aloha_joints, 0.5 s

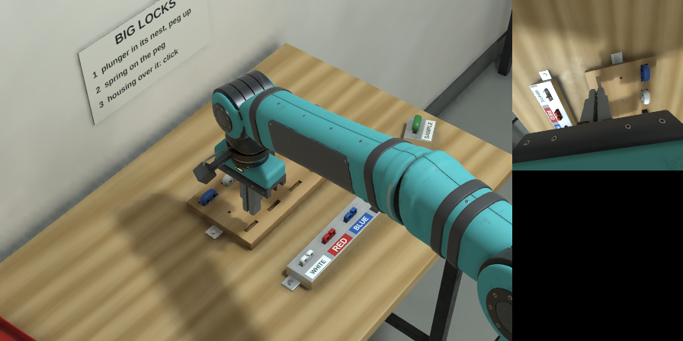R joints -10 1 107 0 71 77, 649 108 77, 1 0 -100, 92 40 0, 3. Camera -210 479 1141, 63 -28 -72, -43 -90 -3
[-0.183, 0.023, 1.869, -0.002, 1.241, 1.340, 0.03]

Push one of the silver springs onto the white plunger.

[-0.130, -0.153, 2.067, -0.004, 1.224, 1.288, 0.00]
